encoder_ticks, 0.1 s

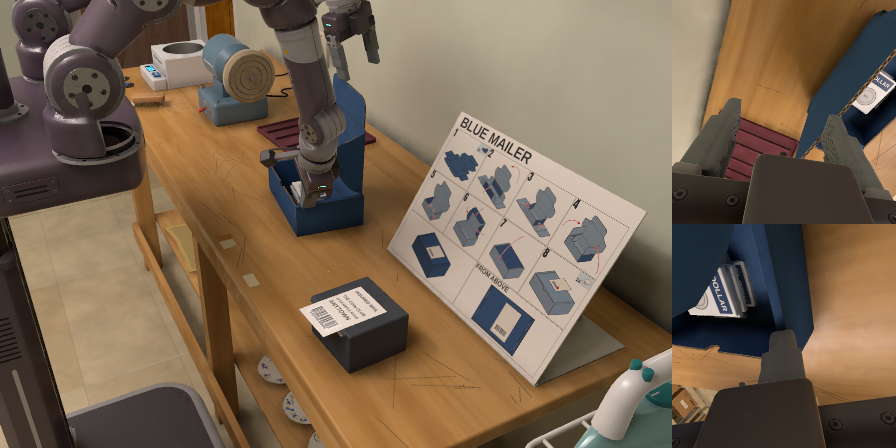R joints 6 40 35 90 65 28 -59, 437 -133 82, 6 42 -90, -14 -89 -43, 0. L joints -20 59 -13 66 -3 54 -57, 620 -6 293, 24 -4 -97, -95 -20 -23, 74. Torso joints 788. Base. Camera -54 -1175 724, 40 76 -52, 88 -47 0
2117,2507,2450,3075,2786,2369,1376,0,1819,2721,1896,2800,2012,2664,1398,74,788,0,0,2048

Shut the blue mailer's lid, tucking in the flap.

2112,2520,2452,3064,2791,2360,1375,0,1817,2695,1907,2844,2010,2635,1402,74,788,0,0,2048
